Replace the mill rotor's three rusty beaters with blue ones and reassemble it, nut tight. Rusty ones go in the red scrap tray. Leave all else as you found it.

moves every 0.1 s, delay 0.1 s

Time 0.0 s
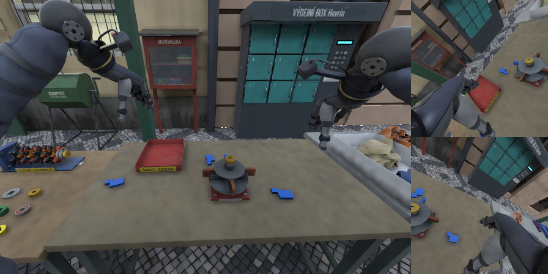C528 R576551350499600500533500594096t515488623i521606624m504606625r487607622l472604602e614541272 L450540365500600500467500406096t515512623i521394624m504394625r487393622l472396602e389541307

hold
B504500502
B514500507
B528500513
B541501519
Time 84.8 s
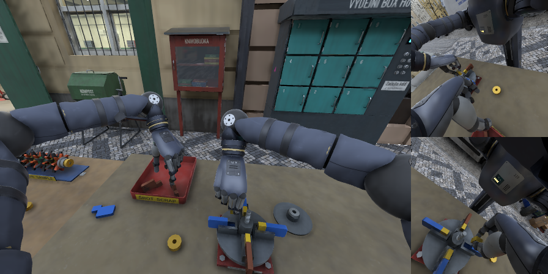C528 R519594324501600499486499401000t515537624i516558625m506545563r490543556l478542550e574544296 L467584347489599487421499561044t515494624i514413625m506457574r490460566l479460559e403536318

R500512500 L477497510509462495500
R500503499 L480497508508466497500
L486497506507473498500
L491498505505482499500
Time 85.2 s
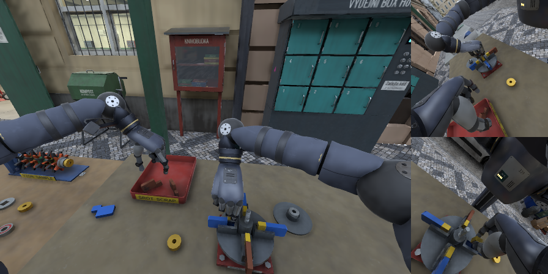C528 R518598324501600500487500401000t515537624i516558625m506545563r490543556l478542550e573547297 L458583352500600498400501508044t515494624i514413625m506457574r490460566l479460559e382547301

L496499503502491500500
hold
L500500500
hold
R500500500
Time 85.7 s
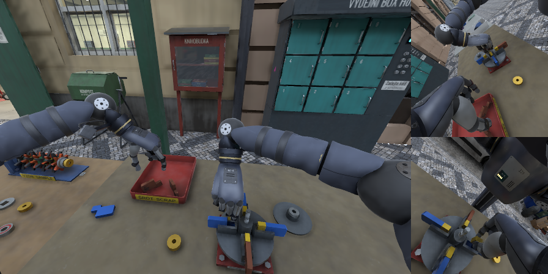C528 R518598324501600500487500401000t515537624i516558625m506545563r490543556l478542550e573547297 L456582353501600500400501500044t515494624i514413625m506457574r490460566l479460559e380548298

R502502500500500502500
R504504500500501504500
R503504501
R501504500
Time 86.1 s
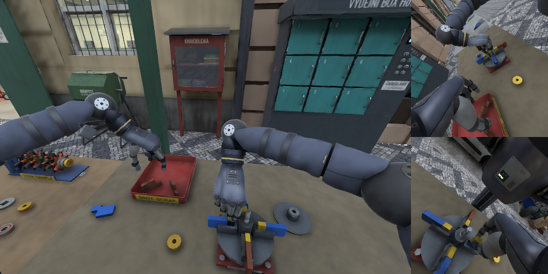C528 R519599325497600500486499401000t515537624i516558625m506545563r490543556l478542550e575548296 L456582353501600500400501500044t515494624i514413625m506457574r490460566l479460559e381548298

R500505500500500501500
R500505500
R500505500
R499505500
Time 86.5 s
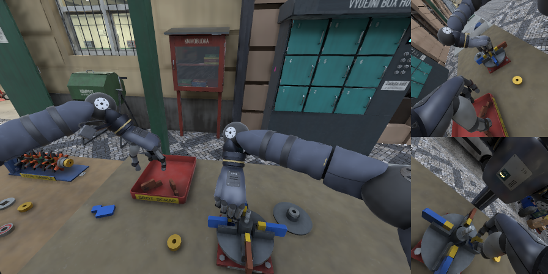C528 R519601325496600500486499401000t515537624i516558625m506545563r490543556l478542550e576549296 L456583353501600500400501500044t515494624i514413625m506457574r490460566l479460559e381548299

R499505500
R499505500
R499505499
R499505499
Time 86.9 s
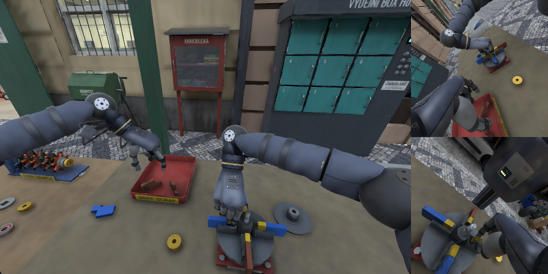C528 R519604325496600500486499401000t515537624i516558625m506545563r490543556l478542550e576551297 L456583353501600500400501500044t515494624i514413625m506457574r490460566l479460559e381548299

R500505500
R500505500
R500505500
R500505500
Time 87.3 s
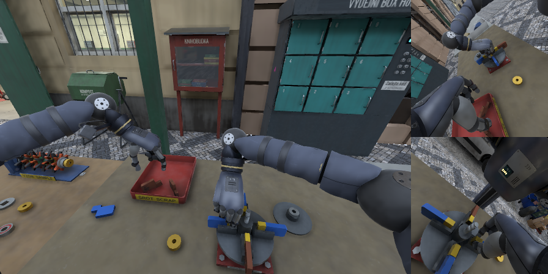C528 R519606325496600500486499401000t516537624i516558625m506545563r490543556l478542550e575552297 L456582353501600500400501500044t515494624i514413625m506457574r490460566l479460559e380548299

hold
hold
R501501500
Rt502520492i503480491
Rt501507498i501493498
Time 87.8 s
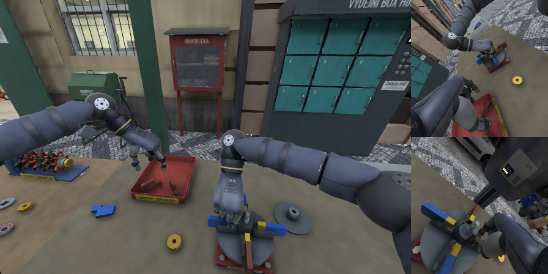C528 R519607325496600500486499401000t515537624i516558625m506545563r490543556l478542550e575552297 L456582353501600500400501500044t515494624i514413625m506457574r490460566l479460559e381548299

Rt500499500i500501500
Rt500498500i500502500
R500499500t501500500i501500500
R500490500t500499500i500501500
R500478499500499500500t501492500i500506500m500500502r500499501l500499501
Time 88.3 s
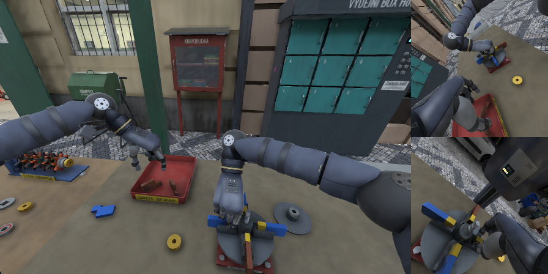C528 R519607325496600500486499401003t515535624i516560625m506545563r490543556l478542550e575552297 L456583353501600500400501500044t515494624i514413625m506457574r490460566l479460559e380548299

R501467498500493499500t500489500i499509500r500499502l501497503
R503463496500486499500t500492500i499507500m500499507r500500505l500499504
R505476493500475499500t499497500i499502500m500499504r500499504l500499503e489481499
R506491491500465499500m500500504r500499507l500500506e487479498
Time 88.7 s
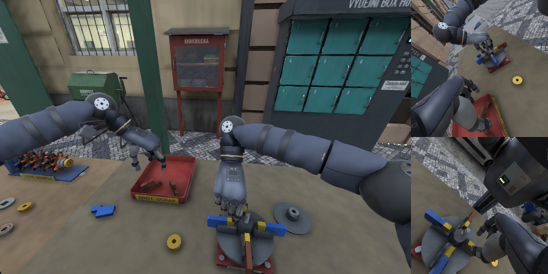C528 R519594324497600499496499400015t516526625i516568625m506544565r490542558l478539553e574546296 L456582353500600500400500500044t515494624i514413625m506457574r490460566l479460559e380548299

R507499490500461499500m500500502e486472496
R508499490500461499500m500500502r500499505e489471494
R508499489500461499500m500500502r500500502e493476494 L500500499
R508500489500461499500m500500502l501500501e499483494
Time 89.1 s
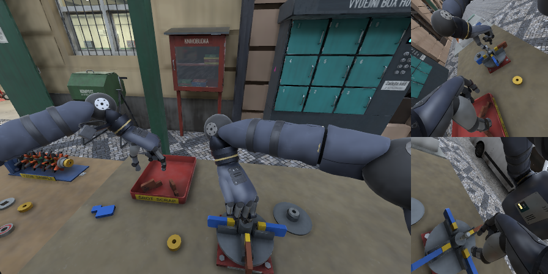C528 R522592320498600499549500413015t515526625i515568625m506543569r490540565l478539559e569535295 L456583353501600500400501500044t515494624i514413625m506457574r490460566l479460559e381548298

R508500489500461499500m500500502e504487494
R507501490501461499500m500500502
R507506490501462500500m500500502
R506514491500466500500m500500502
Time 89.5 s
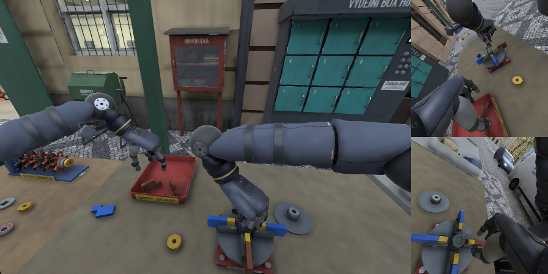C528 R526592315500600500589500455014t515526625i515568625m506543571r490541566l479539559e570529292 L456583353501600500400501500044t515494624i514413625m506457574r490460566l479460559e380548298

R504524494500479500500m500500502e510518505
R502530498500492500500t500505500i500497500e506528509
R500526500t500506500i500496500m500501501e503523507
R500518500i500496500e501519505
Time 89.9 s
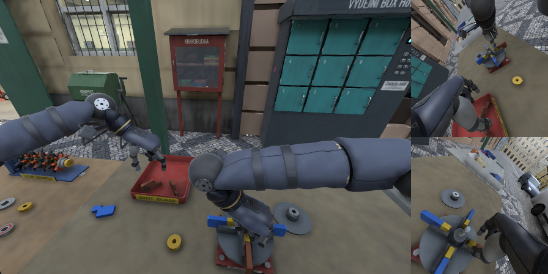C528 R527603313500600500599500488012t515528625i515566625m506543574r490541566l479539560e574537294 L456583353500600500400500500044t515494624i514413625m506457574r490460566l479460559e380548298

R500509499t500505500i500496500e501512503
Rt500505500i500496500
Rt500505500i500495500
R500500500t500505500i501495500
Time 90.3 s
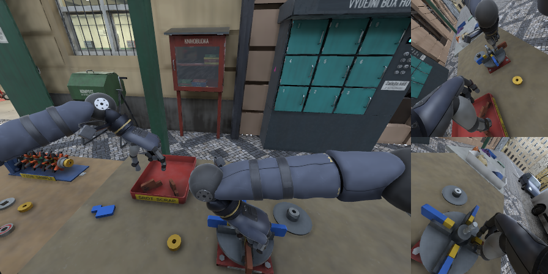C528 R527606313500600500599500487005t515533625i515562625m506544574r490541566l479539560e575540295 L456583353501600500400501500044t515494624i514413625m506457574r490460566l479460559e380548299

Rt500501500i501495500
Rt501505499i501496499
Rt501511496i501491497m500500498r500500498l500500498
Rt502518493i502486494m500500497r500500497
